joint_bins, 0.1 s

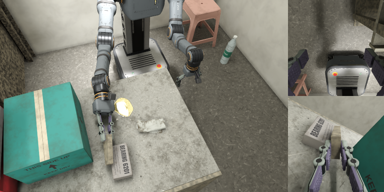R joints 66 17 40 19 -28 140, 875 -418 834, 97 -14 -18, -4 -88 46, 17. L joints 45 -16 70 -13 -115 6, 596 96 598, 0 0 -100, 0 -100 0, 106. Torso joints 378. Camera 1212 -388 1590, -52 18 -84, 32 95 1

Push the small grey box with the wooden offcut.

128 128 129 129 128 127 1 128 128 128 128 128 128 255 128
